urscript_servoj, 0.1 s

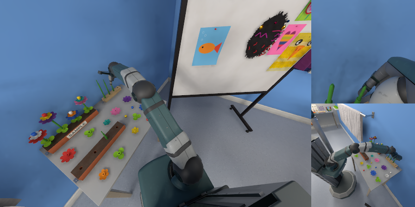R joints -18 52 52 34 34, 798 272 115, 6 37 -93, 99 -15 0, 12, tips 15 28 125, 15 66 125, 6 44 74. Torso joints 487. Base. Camera 15 148 637, 64 -21 -74, -32 -95 0
servoj([-0.3128, 0.9064, 0.9036, 0.5936, 0.5931])
rq_move(224)
set_thumb([0.015, 0.028, 0.125])
set_index([0.015, 0.066, 0.125])
set_middle([0.006, 0.044, 0.074])
set_torso([0.487])
set_base([0.000, 0.000, 0.0000])

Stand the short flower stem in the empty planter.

servoj([-0.3124, 0.9057, 0.9030, 0.5949, 0.5929])
rq_move(227)
set_thumb([0.015, 0.031, 0.125])
set_index([0.015, 0.064, 0.125])
set_middle([0.006, 0.043, 0.074])
set_base([0.000, 0.000, -0.0001])
